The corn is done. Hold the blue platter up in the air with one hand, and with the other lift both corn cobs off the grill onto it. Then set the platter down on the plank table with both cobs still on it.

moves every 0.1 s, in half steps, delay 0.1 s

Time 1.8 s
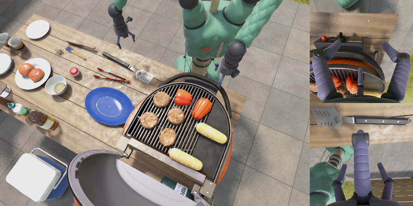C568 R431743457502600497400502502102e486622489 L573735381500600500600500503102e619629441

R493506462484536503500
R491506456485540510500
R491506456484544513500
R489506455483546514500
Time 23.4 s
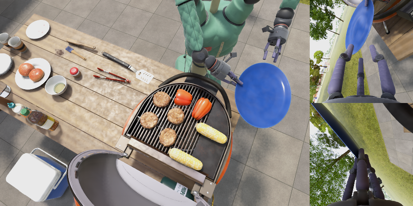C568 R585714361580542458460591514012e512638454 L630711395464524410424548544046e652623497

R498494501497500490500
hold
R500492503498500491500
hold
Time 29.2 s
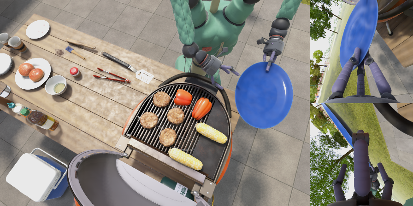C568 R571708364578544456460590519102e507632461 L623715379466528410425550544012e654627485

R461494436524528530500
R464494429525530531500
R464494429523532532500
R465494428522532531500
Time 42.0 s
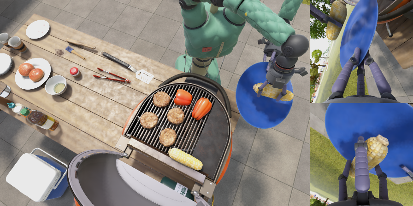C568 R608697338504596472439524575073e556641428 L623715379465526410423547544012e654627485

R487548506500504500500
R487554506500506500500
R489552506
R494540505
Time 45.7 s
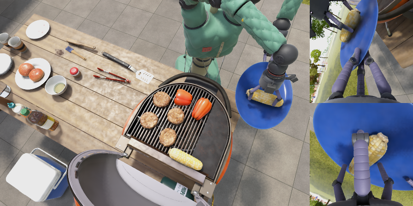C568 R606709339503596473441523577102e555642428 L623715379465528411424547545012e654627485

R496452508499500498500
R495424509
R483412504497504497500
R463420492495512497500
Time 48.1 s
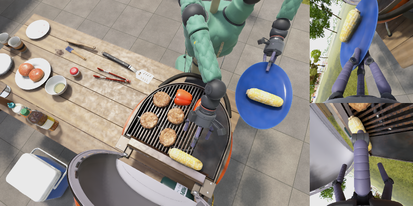C568 R521710290472575440530566569102e526660413 L623715379465528411424547545012e654627485

R453530476
hold
hold
hold
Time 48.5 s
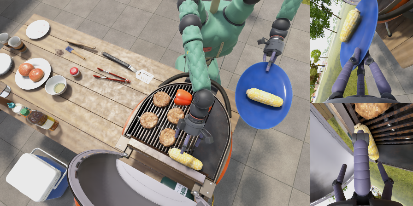C568 R514716286471575440530566568102e525666410 L623715379465528411424547545012e654627485

R498496504
hold
hold
R500510500497500500500
R499524493
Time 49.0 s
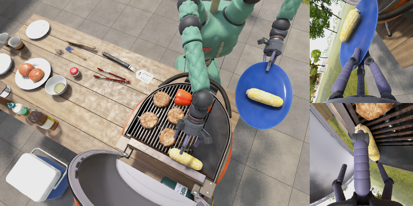C568 R514716286471574440530567568102e524666410 L623715379465528411424547545012e654627485

R499546486496502501500
R498560478496502501500
R498568478494502502500
R497564480
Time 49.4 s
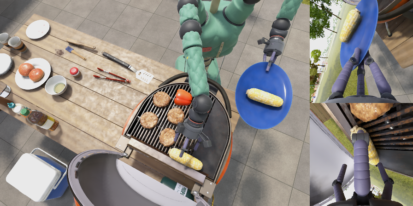C568 R514725282471573438530568567102e526673407 L623715379465528411424547545012e654627485

R496554485496500501500
R497542490
R496526495
hold
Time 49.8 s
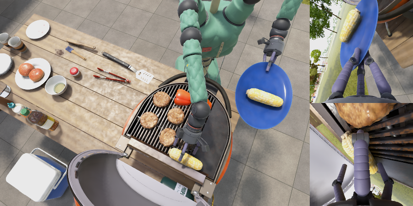C568 R513733279470572437530569566102e527680405 L623715379465528411424547545012e654627485

hold
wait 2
R501496504500500500460
R501496504500500500460
R501496504500500500460
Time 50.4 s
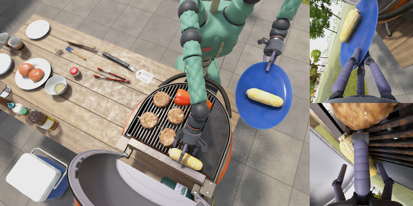C568 R513734279470572437530569565102e527681405 L623715379465528411424547545012e654627485

hold
R499496506500500500460
R498496504500500500468
hold
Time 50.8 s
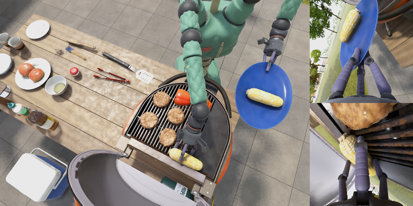C568 R513734279470572437530569566073e527681405 L623715379465528411424547545012e654627485

R498494504
R498492504
R499480506
R501460507
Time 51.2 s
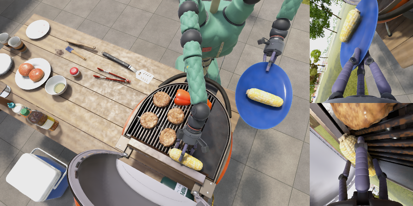C568 R513734279470572438530569566072e527681405 L623715379465528411424547545012e654627485

R504430512
R508404519
R519390531
R534392542
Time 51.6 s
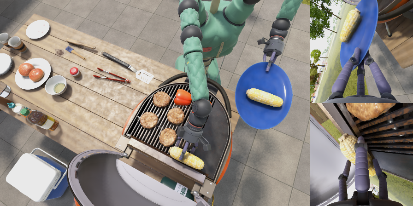C568 R514722281470572437530569566072e527673407 L623715379465528411424547545012e654627485

R556406557
R575422568499496498500
R582440570495488491500e492394560
R579450567491478482500e475398568
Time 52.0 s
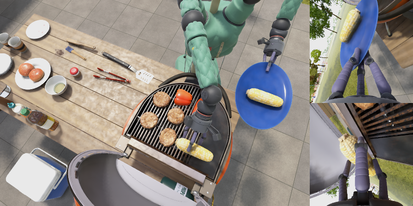C568 R525709290472572436529570566072e527657415 L623715379465528411424547545012e654627485

R574458564486470473500
R572462560485466468500
R572464560484462467500
R573464559481462467500
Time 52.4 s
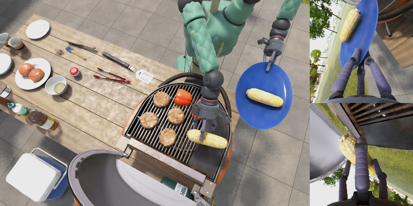C568 R537704299494569428528570565072e521643427 L623715379465528411424547545012e654627485

R574462561478462469500
R576458562475464469500
R578454565470468475500
R576452562467474481500
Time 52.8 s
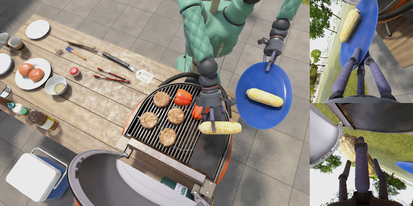C568 R549698308520559421527574562072e516634437 L623715379465528411424547545012e654627485

R564460554470482488500
R549470542477490493500
R536478532482496497500
R531482526486498498500
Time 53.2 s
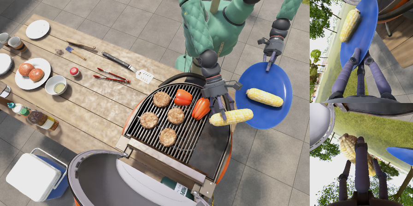C568 R558693315529546416526581553072e517636446 L623715379465528411424547545012e654627485

R527484524487500500500
R524484524487500500500
R524484524487500500500
R526484526487500500500
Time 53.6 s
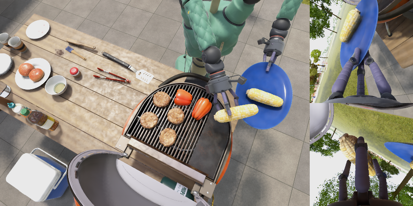C568 R562691318529540413526584547072e520644453 L623715379465528411424547545012e654627485

R531484529488500502500e523552535
R533484532490502503500e526554538
R535482534490504503500e526550536
R536482535491506505500e525542534
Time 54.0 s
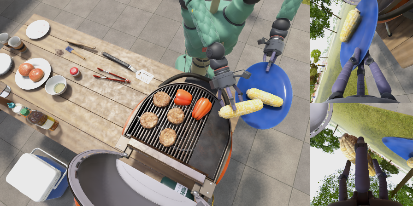C568 R567690322527536411525587543072e524652459 L623715379465528411424547545012e654627485

R536482535493506503500e518522526
R550482547501510507500e520500525
R569484563511514507500e525480518
R584492576525516508500
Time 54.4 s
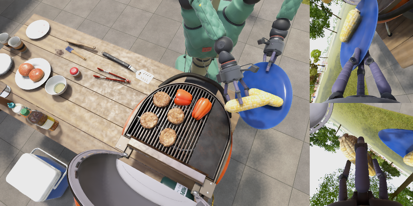C568 R575688329522537409524588541072e527654464 L623715379465528411424547545012e654627485

R590500584535514505500
R593510587545514505500
R595518590548514505500
R599522592546518509500
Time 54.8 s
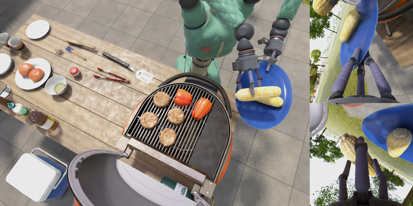C568 R589689341512556418525578557072e533646464 L623715379465528411424547545012e654627485

R602524595543520515500
R597524592536526520500
R590520587529528523500
R573516572520532528500
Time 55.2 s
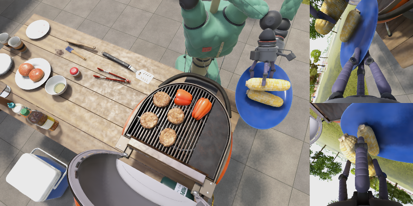C568 R605693355496572431527567569072e546644460 L623715379465528411424547545012e654627485

R555510556511532532500e611534472
R533506538507526528500e588538478
hold
hold
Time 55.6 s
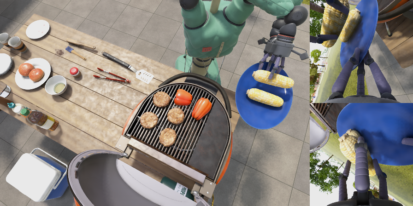C568 R612695362475574437527567569072e560648456 L623715379465528411423546545012e654627485

hold
hold
hold
R498506501
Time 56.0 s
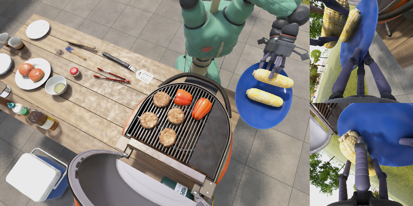C568 R612695362474574438527567569072e561649456 L623715379465528411424547545012e654627485

R496518501
R494538499500498497500e500528497
R493548498502498496500e497532497
R494548499e499536498
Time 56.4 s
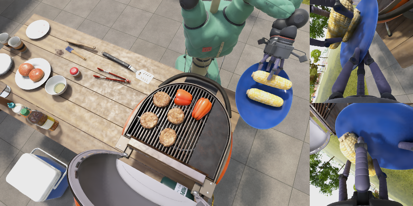C568 R612701362475574438527567569072e560652456 L623715379465528411424547545012e654627485

R494544499e500530497
R496534501500498497500e502526496
R497526503e502524499
R497516503
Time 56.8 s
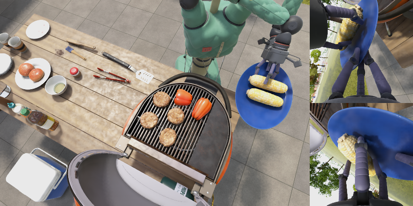C568 R612708361476575439527566570072e560656456 L623715379465528411424547545012e654627485

R498506504
R498498504500500500500
hold
hold
